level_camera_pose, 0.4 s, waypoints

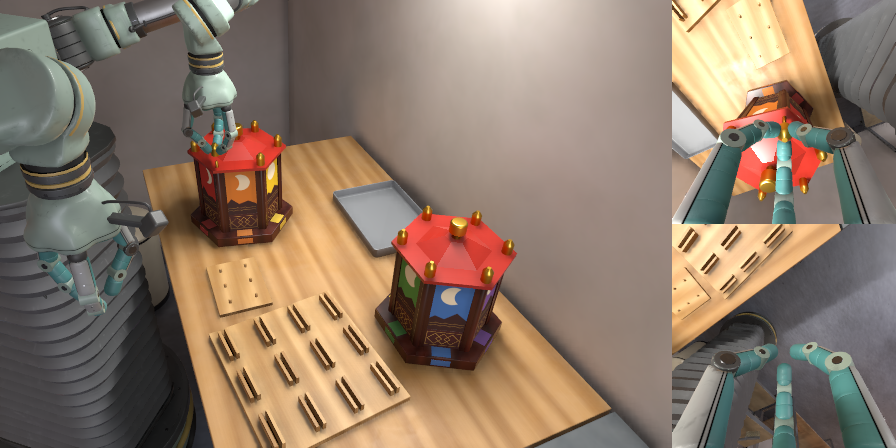R -259 433 433, 0 100 0, -63 0 -77, 17, tips 0 -17 146, 14 8 147, -14 9 146. L -212 481 885, 0 100 0, -90 0 -45, 10, tips 0 14 145, 11 -6 145, -11 -6 145. Base. Camera 713, 2 60 80, 100 -4 0
R435608358500600500437500423017t500500500i500500500m500500500 L447620471500600500410500455010t500500500i500500500m500500500 B500500500

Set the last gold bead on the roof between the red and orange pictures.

R435608358500600499437499423017 L447621471501600500410500455013t500478487i473516479m526515480
